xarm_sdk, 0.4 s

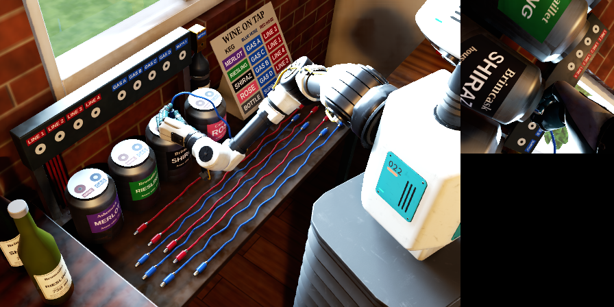R 161 -708 215, -45 -89 -4, 89 -45 4, 8, tips 13 35 125, 21 59 127, 3 58 127, -13 51 123, -28 50 109. Base. Camera 608 303 1187, -38 -58 -72, -85 53 1
arm.set_servo_cartesian([161.0, -708.2, 214.5, 134.4, 86.5, 17.8])
arm.set_gripper_position(72)
arm.move_thumb(13.2, 35.3, 124.6)
arm.move_index(20.7, 58.5, 126.7)
arm.move_middle(2.8, 58.3, 127.4)
arm.move_ring(-13.1, 51.2, 122.9)
arm.move_little(-27.8, 50.0, 109.3)
base.move(0.0, 0.0, 0.0)

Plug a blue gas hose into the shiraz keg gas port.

arm.set_servo_cartesian([159.1, -707.0, 200.4, 124.7, 84.4, 8.3])
arm.set_gripper_position(0)
arm.move_thumb(20.7, 75.4, 102.9)
arm.move_index(19.3, 32.9, 114.7)
arm.move_middle(5.2, 41.8, 119.1)
arm.move_ring(-11.8, 43.5, 119.6)
arm.move_little(-27.6, 50.3, 109.2)
